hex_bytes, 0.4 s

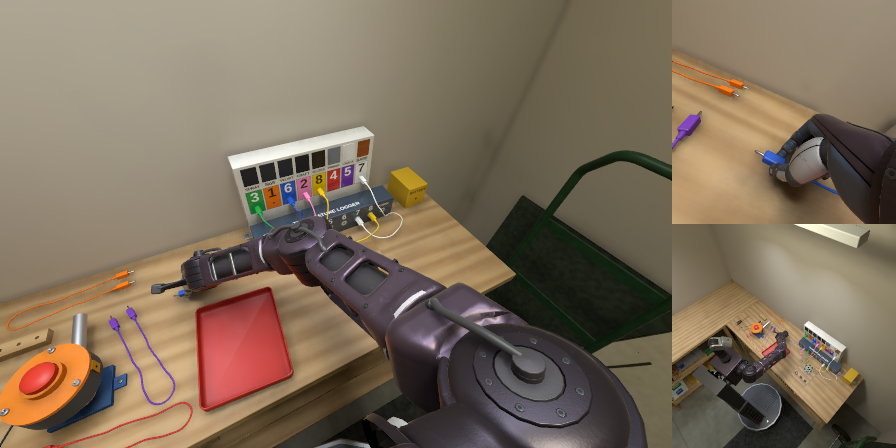R -365 624 376, -34 93 -16, -41 0 91, 2, tips 13 29 105, 13 49 105, 6 37 56, -8 34 51, -18 33 46. Base. Head -37 46. Camera 637, 1 71 70, 100 -1 0

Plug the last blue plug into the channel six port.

80B7385517E480C83FFFF8037D280D7F582380B8018087E480280C7E47FC80F7E6800800800800800
